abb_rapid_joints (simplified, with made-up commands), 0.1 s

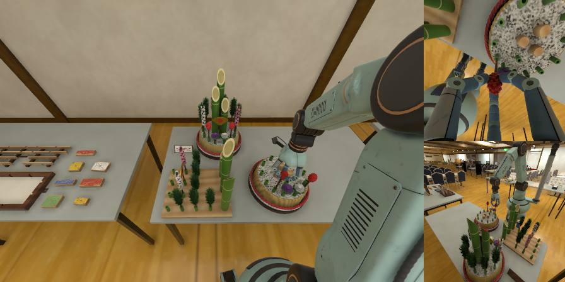R joints 22 15 122 1 45 76, 337 -145 252, -11 2 -99, -16 -99 0, 22, tips 0 -19 146, 17 9 146, -17 9 146. Torso joints 305. Base. Camera 49 197 817, 67 -11 -73, -16 -99 0
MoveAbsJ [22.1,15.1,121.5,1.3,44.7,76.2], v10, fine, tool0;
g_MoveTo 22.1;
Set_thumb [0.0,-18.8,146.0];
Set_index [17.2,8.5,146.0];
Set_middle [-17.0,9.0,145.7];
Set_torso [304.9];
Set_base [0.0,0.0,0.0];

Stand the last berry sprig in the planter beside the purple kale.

MoveAbsJ [22.5,15.9,121.6,2.0,43.9,75.2], v40, fine, tool0;
g_MoveTo 7.2;
Set_thumb [0.0,-8.0,141.1];
Set_index [6.2,1.5,140.0];
Set_middle [-7.8,2.1,141.2];
